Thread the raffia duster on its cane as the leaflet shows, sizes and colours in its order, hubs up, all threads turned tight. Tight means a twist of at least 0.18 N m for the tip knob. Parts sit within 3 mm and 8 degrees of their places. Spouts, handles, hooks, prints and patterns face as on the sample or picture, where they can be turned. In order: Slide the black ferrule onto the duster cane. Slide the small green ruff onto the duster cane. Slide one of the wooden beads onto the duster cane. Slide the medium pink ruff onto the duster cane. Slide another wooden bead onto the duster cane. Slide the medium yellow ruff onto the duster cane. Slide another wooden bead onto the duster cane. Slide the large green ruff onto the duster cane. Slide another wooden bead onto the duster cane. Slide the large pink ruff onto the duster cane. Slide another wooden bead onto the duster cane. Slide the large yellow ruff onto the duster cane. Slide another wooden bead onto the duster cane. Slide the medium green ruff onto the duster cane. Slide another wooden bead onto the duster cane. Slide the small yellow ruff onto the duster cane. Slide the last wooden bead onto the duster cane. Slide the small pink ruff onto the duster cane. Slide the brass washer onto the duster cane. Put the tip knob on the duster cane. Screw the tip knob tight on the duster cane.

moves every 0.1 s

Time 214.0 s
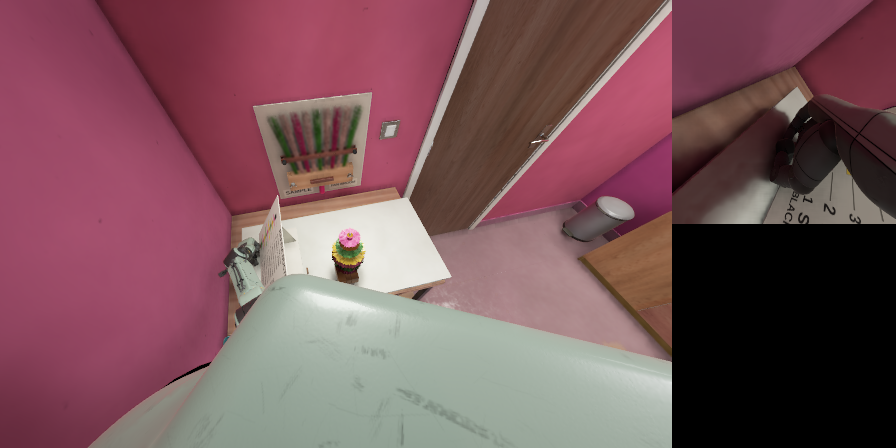C554 R401743375521597509458500591010t523534628i524575630m508552584r486549575e451645283 E424555

R500479500t499501500i500498500m500500496r500501497
R501470499500498500500i500497499m500501498
R503465497500495500500
R504463495500493500500t500502499i501495498m500501499r500501499
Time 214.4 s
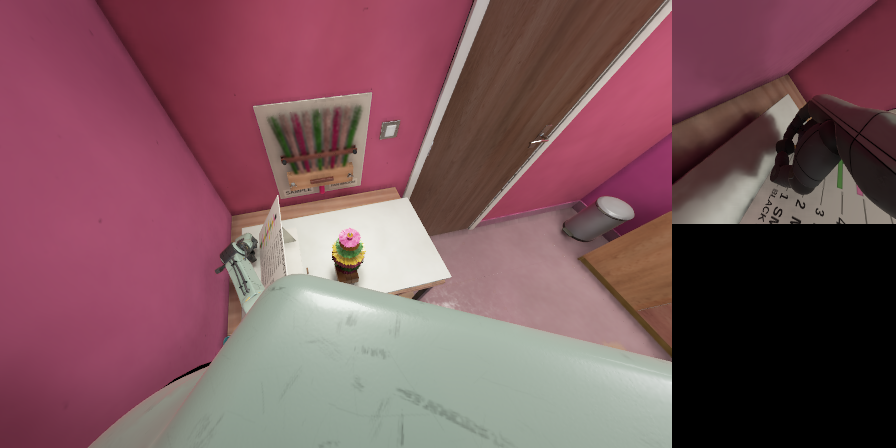C554 R402731375520597510455500589011t522534629i523576631m508552580r486550572e456650277 E424555

R504461494500491500500t500503498m500501498r500501498
R505459494499489500500i501494497m500501497r500501497
R507455493499488499500t500504498
R508451492500487499500m500500498r500501498
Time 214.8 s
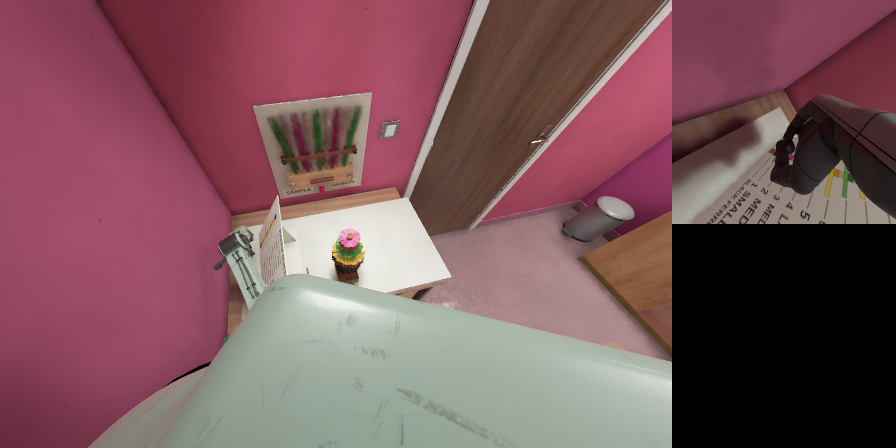C554 R404713372518597513442500581011t522535628i524576630m508554577r486551569e462655271 E424555

R507448491500486500500
R508449491499486500500
R507448492499485499500
R507448492499485499500
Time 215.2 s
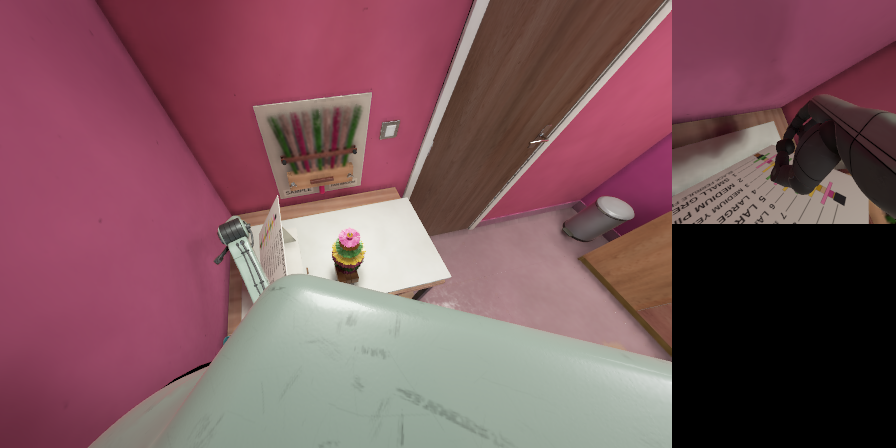C554 R407690368515597518425499566010t522535628i524576630m508553576r486552568e466656270 E424555

R507448492499486500500
R507449493499486500500
R506455493499488499500
R505466495499491499500
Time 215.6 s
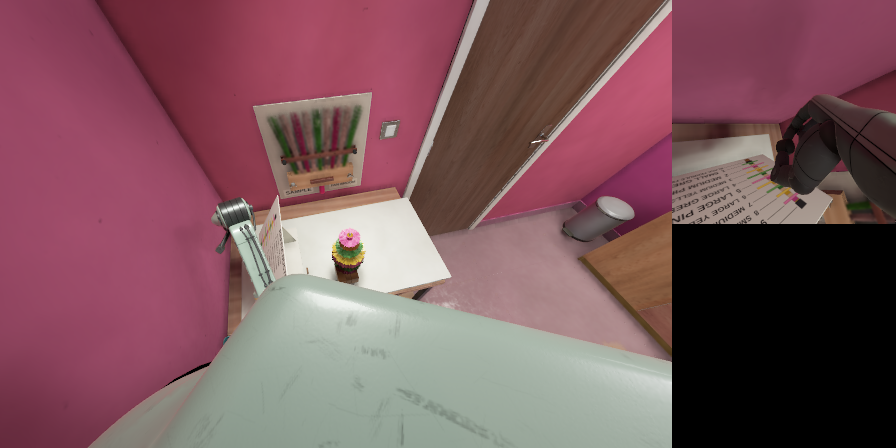C554 R410668364511597521413499549010t522535628i524576630m508553576r486552568e465654275 E424555

R503479497498494500500
R501491500
Rt500502499m500501499
Rt500500499i501496498m500501500
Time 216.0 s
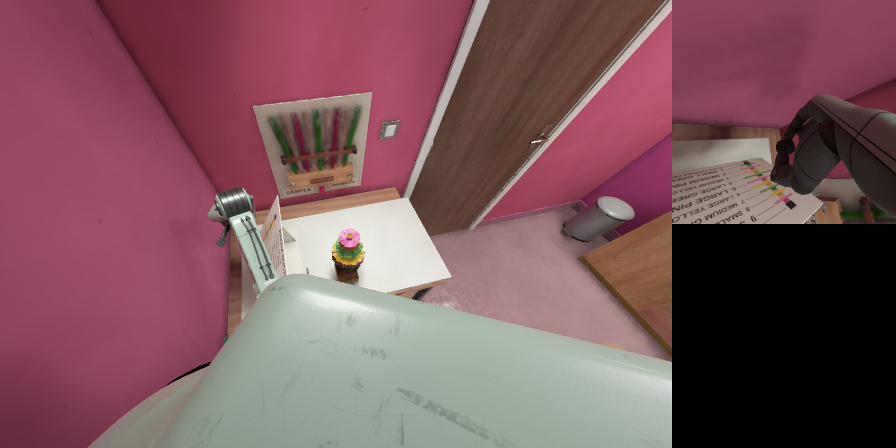C554 R410662364510598520411500545011t522535629i524576630m508554576r486552568e465652278 E424555

Ri501497499m500500502r500499501
Rm500499503r500499502 B498500500
Ri500497499m500499503r500499503 B494500501
R501500499m500499503 B487500503
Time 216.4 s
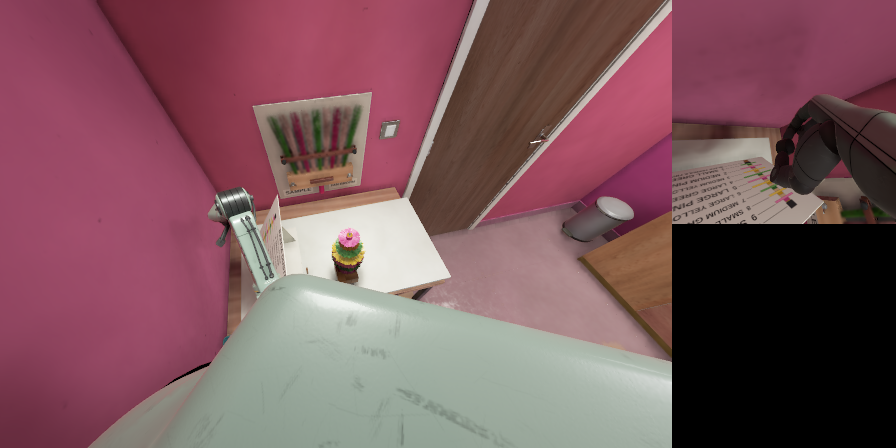C554 R411662364510598520411500545011t522534628i524576631m508553579r486551570e466652278 E424555

B479500504
B472500506
B466500507
B460500508
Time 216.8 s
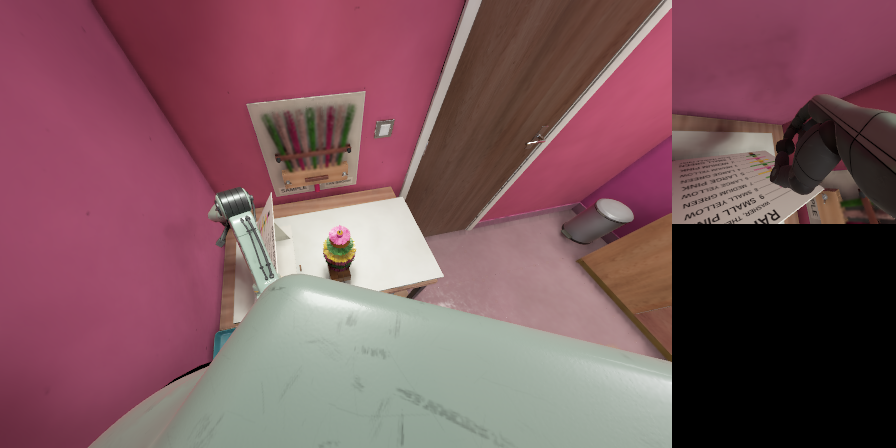C554 R411662364510598520411500545011t522534628i524576631m508553581r486551571e467652277 E424555

B455500509
B450499510
B446499511
B443499510
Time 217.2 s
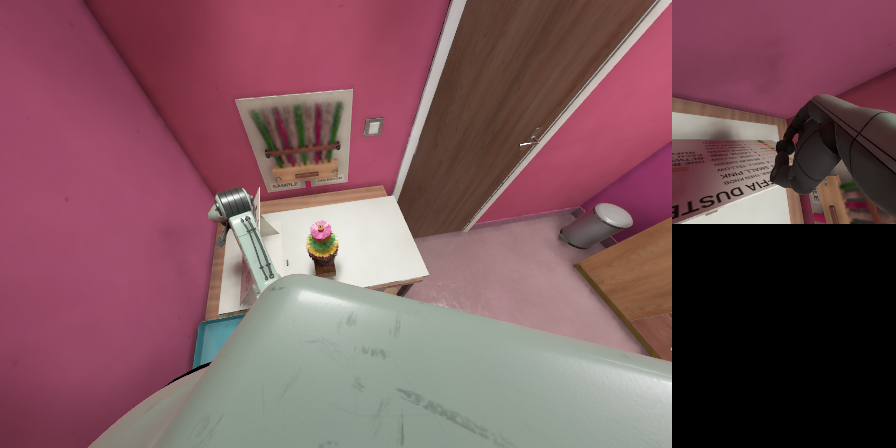C554 R411663363510598520411500545011t522534628i524576631m508553581r486551571e465652278 E424555

B440499511
B438499511
B438499511
B438499511
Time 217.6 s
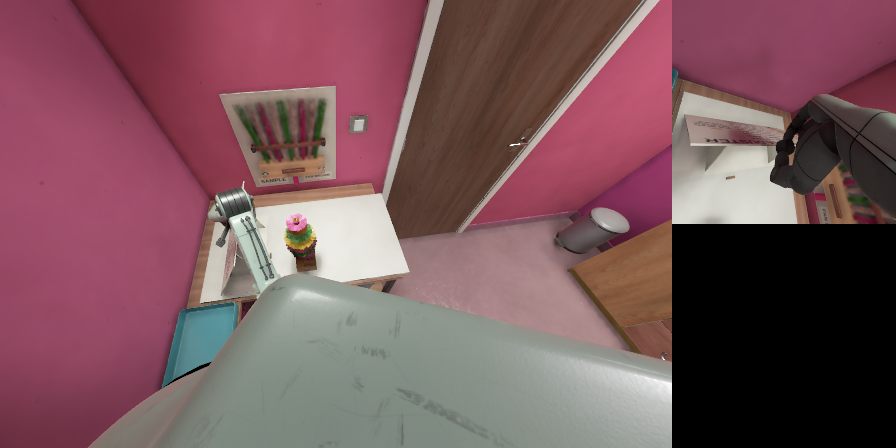C554 R410662364510598520411500545011t522534628i524576631m508553581r486551571e465652278 E424555

B438499512
B440499511
B443500511
B445500510
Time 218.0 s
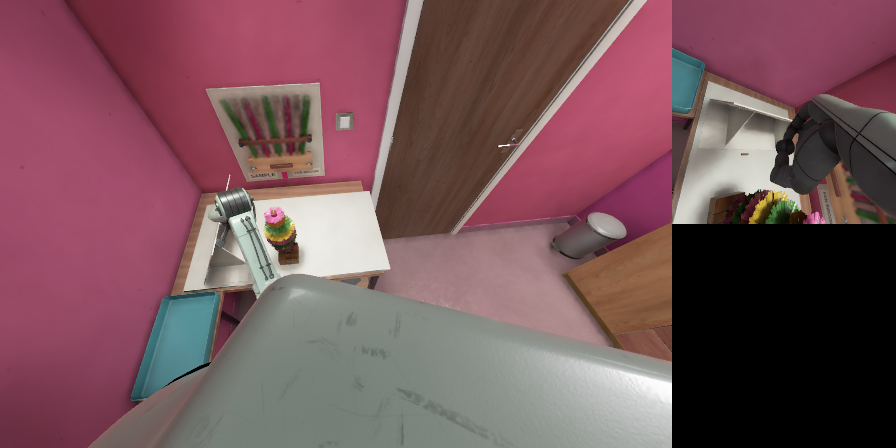C554 R410662364510598520411500545011t522534628i524576631m508553581r486551571e465652278 E424555

B449500511
B455500510
B460500509
B465500508
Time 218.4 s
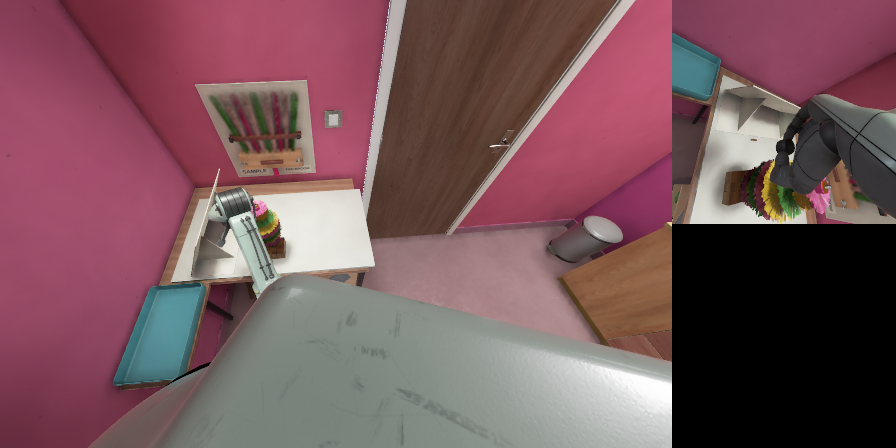C554 R410662364510598520411500545011t522534628i524576631m508553581r486551571e464652278 E424555

B472500506
B478500504
B485500503
B492500502
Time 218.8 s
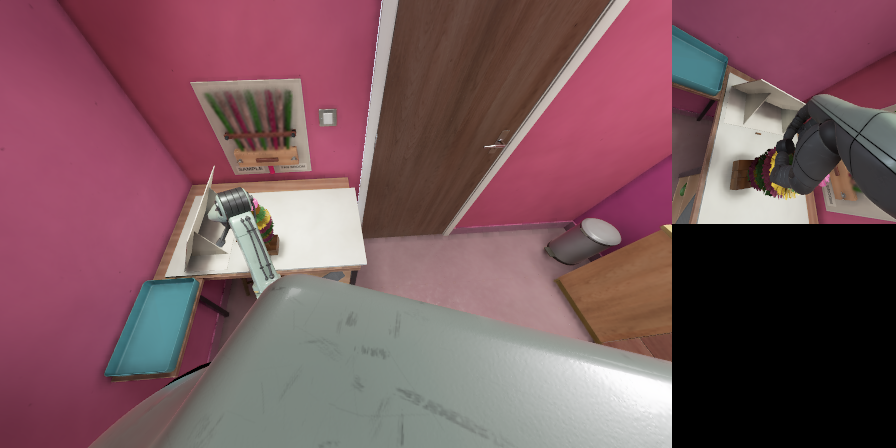C554 R410662364510598520411500545011t522534628i524576631m508553581r486551571e464652278 E424555

hold
hold
hold
hold
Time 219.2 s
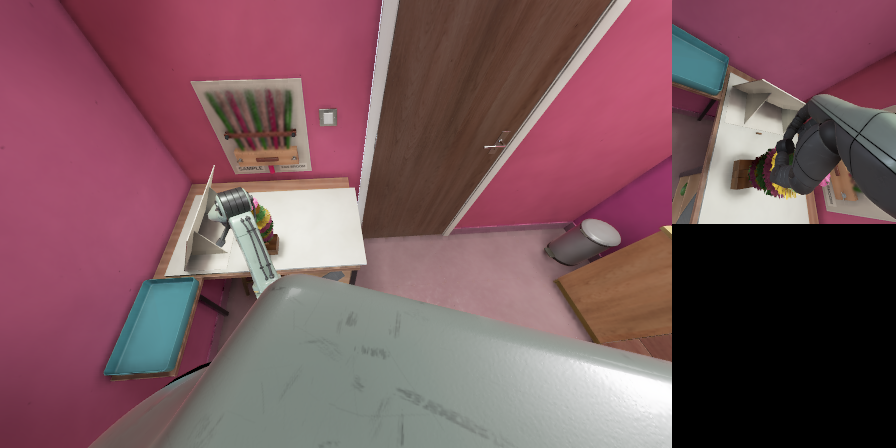C554 R411662364510598520411500545011t522534628i524576631m508553581r486551571e465652278 E424555

hold
E502500
E519500
E548500
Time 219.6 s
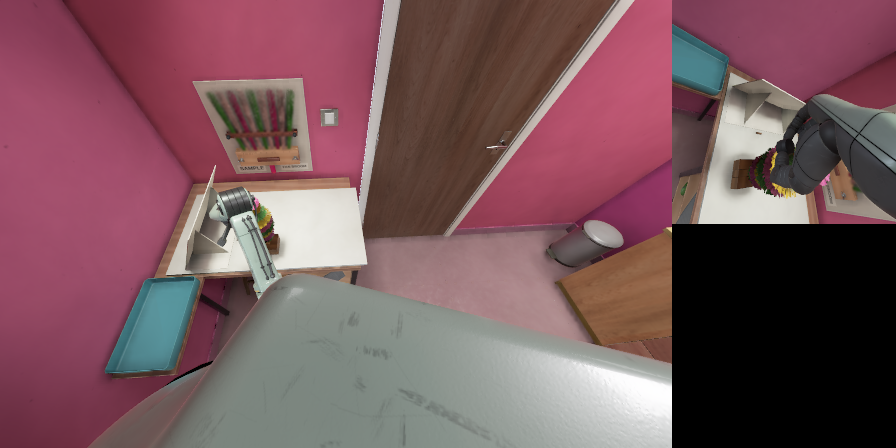C554 R413662365510598519412500547011t522534628i524576631m508553581r486551571e466652279 E425555

E577500
E591500
E584500
E557500
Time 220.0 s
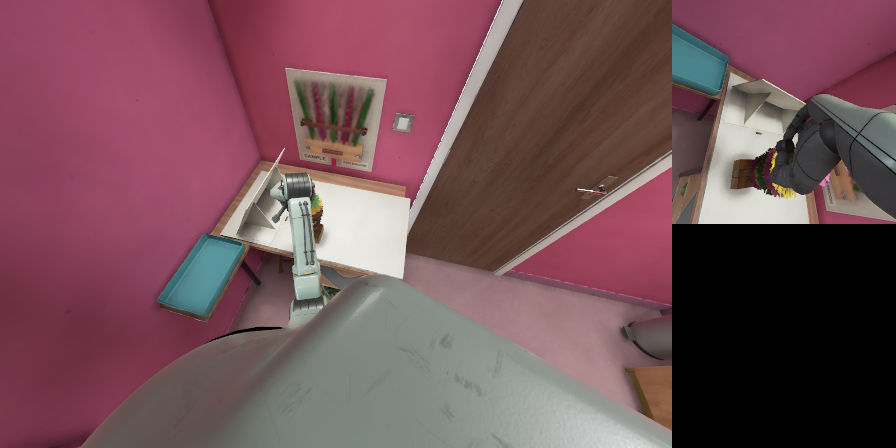C554 R463662386516598515433500574011t522534628i524576631m508553581r486551571e483652287 E445555

hold
hold
hold
hold
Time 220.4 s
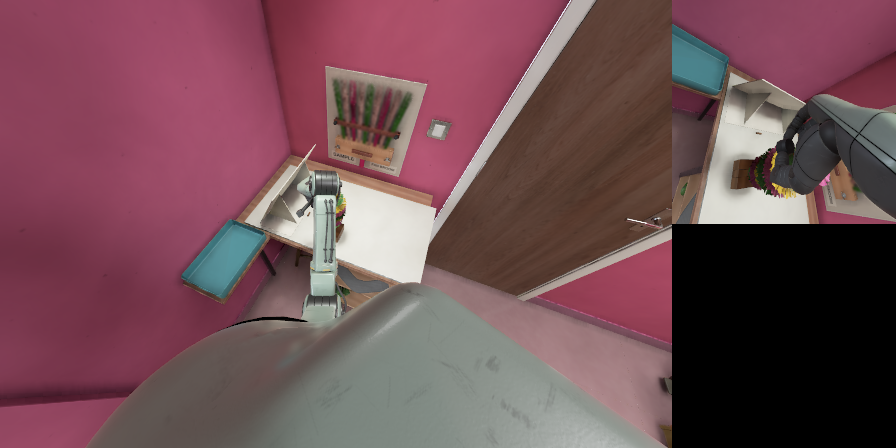C554 R479662389518598513441500580011t522534628i524576631m508553581r486551571e489652288 E451555

hold
hold
R507494508500501500500
R516488518500502500500
R525483527500502500500
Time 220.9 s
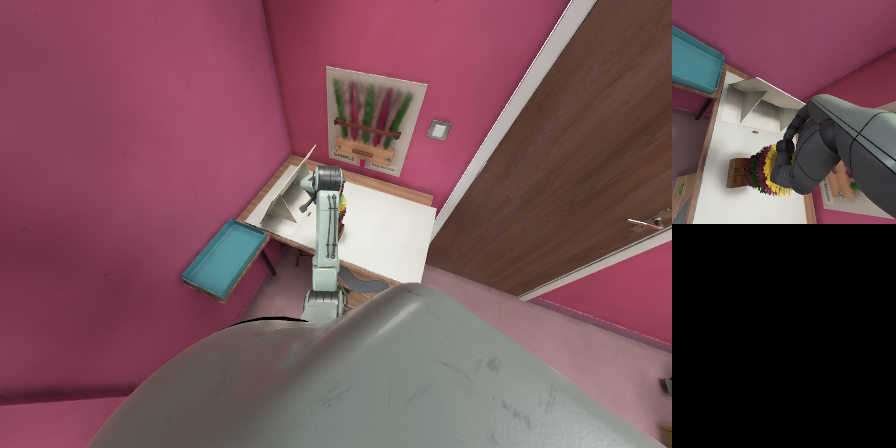C554 R483660392518598513442500581011t522534628i524576631m508553581r486551571e490650292 E451555

R530481532500502500500
R531481534i501496498r500499501
R530484532501499500500m500500499
R524491526501497499500t500502500i501495498m500501498r500500499
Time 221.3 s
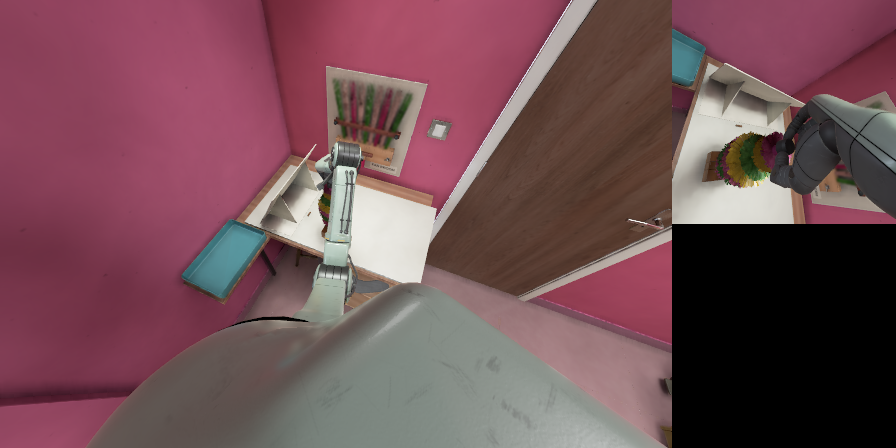C554 R496652406518598512443500582011t522534628i524575630m508553580r486550572e497640305 E451555

R517498519501496499500i501495498m500501497r500501497
R508500510t500503499i501494498m500501497
R502500503501499500500t500504498i501494497r500501498
Rt500503498
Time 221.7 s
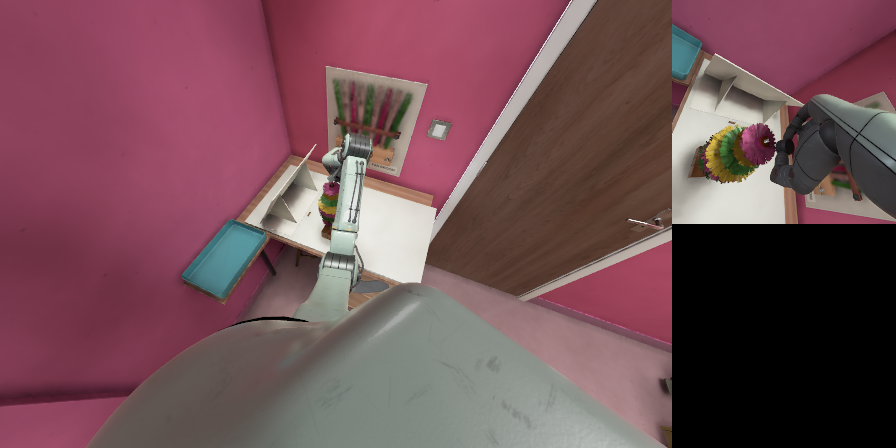C554 R501652412518597513440500580011t522534629i524575630m508554577r486551569e500637309 E451555

Rt499501499i500496498
Rt499500500i500497499m500499501r500500501
Rm500499502r500499502
R497500498t500501499
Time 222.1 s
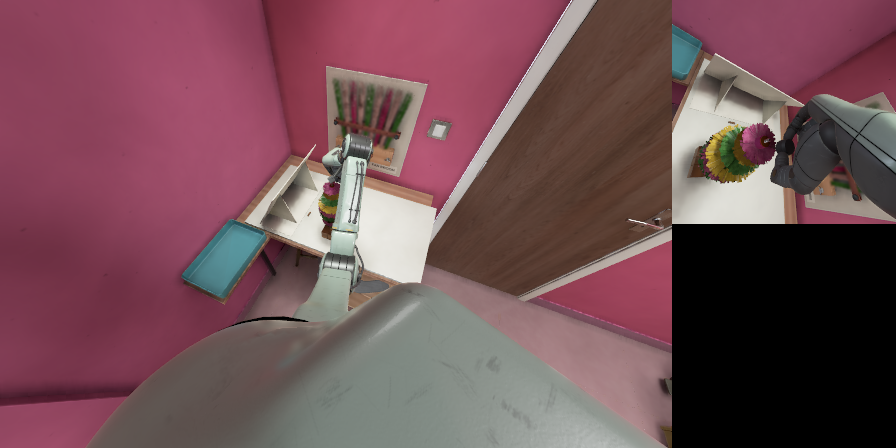C554 R501652412518597514440500580011t522534629i524575630m508553578r486551569e500637309 E451555

R491501494i501496498
R488502491
R489504491
R493506494
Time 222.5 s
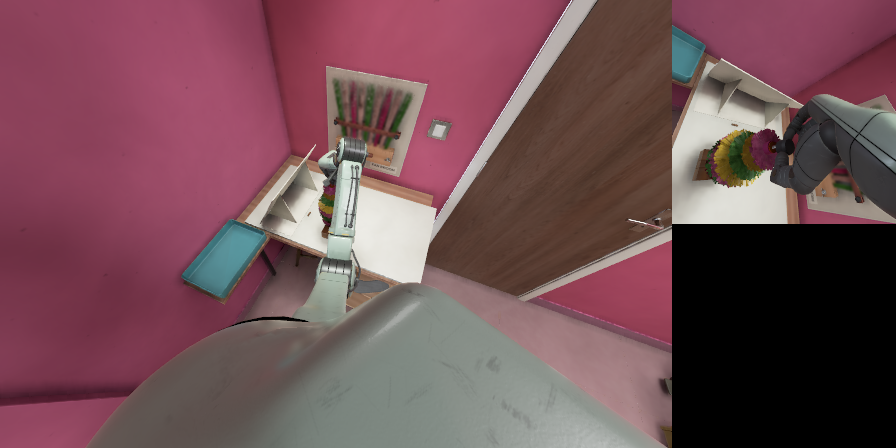C554 R497652409518597514440500580011t522534629i524575630m508553579r486550570e498639306 E451555

R497508498
R500508499
hold
R500500500t500503499i500497500
